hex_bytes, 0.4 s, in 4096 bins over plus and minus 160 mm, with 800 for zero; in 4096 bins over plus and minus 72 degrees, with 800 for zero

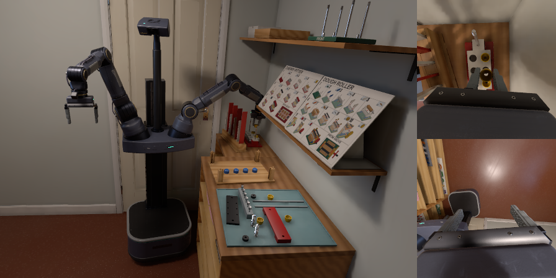R -585 422 1202, 0 100 0, -96 0 -29, 110. L 416 620 1937, 1 94 34, 100 0 -2, 29. Base. Camera 772, 2 37 93, 100 -7 0

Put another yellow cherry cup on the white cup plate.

800800800800800800000732804A6C800800800D06800800800
